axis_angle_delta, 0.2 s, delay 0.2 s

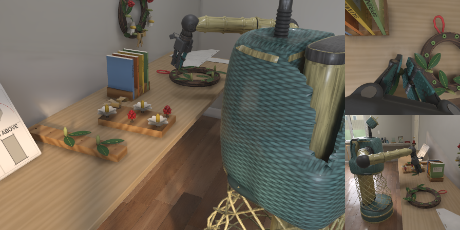R 766 -289 161, 35 1 -94, 2 -100 0, 14. Base. Camera -456 965 684, 64 -64 -43, -70 -71 2

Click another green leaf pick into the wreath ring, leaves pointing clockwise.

position: 4.2 -10.3 0.1; rotation: -0.33 0.34 -0.88 0.8; gripper: 0.0
base: 0.0 0.0 0.0
